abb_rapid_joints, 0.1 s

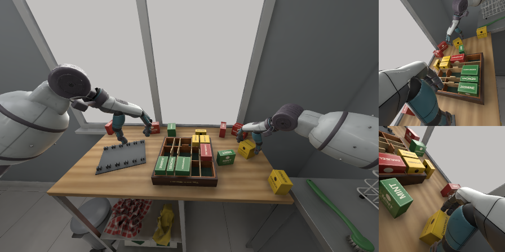R joints 101 64 -77 108 69 -57 16, 753 -293 977, 4 -7 -100, 87 49 0, 88, tips 21 3 153, 30 112 155, 6 112 155. L joints 77 55 -27 121 84 -89 1, 621 231 1123, 0 1 -100, -64 77 0, 66, tips 22 -15 153, 30 -101 155, 5 -101 154. Torso joints 446. Base. Head 2 32. Camera 222 3 1424, 85 3 -53, 3 -100 0
T_ROB_R: MoveAbsJ [101.4,63.9,-76.9,107.6,69.4,-56.7,16.1], vmax, fine, tool0;
T_ROB_R: g_MoveTo 88.5;
T_ROB_R: Set_thumb [21.3,3.4,153.2];
T_ROB_R: Set_index [30.0,112.1,154.8];
T_ROB_R: Set_middle [6.0,112.4,154.7];
T_ROB_L: MoveAbsJ [77.5,55.2,-26.9,120.9,83.7,-88.5,1.1], vmax, fine, tool0;
T_ROB_L: g_MoveTo 66.1;
T_ROB_L: Set_thumb [21.6,-14.8,153.2];
T_ROB_L: Set_index [29.8,-101.3,154.7];
T_ROB_L: Set_middle [5.5,-101.2,154.4];
Set_torso [446.1];
Set_base [0.0,0.0,0.0];
Set_head [1.9,32.1];

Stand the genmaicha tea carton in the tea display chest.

T_ROB_R: MoveAbsJ [101.1,64.2,-76.0,105.7,74.8,-55.8,13.7], vmax, fine, tool0;
T_ROB_R: g_MoveTo 88.9;
T_ROB_R: Set_thumb [21.3,3.2,153.1];
T_ROB_R: Set_index [30.0,112.3,154.9];
T_ROB_R: Set_middle [6.0,112.4,155.0];
T_ROB_L: g_MoveTo 66.4;
T_ROB_L: Set_thumb [21.7,-14.5,153.2];
T_ROB_L: Set_index [29.8,-101.1,154.7];
T_ROB_L: Set_middle [5.4,-100.9,154.4];
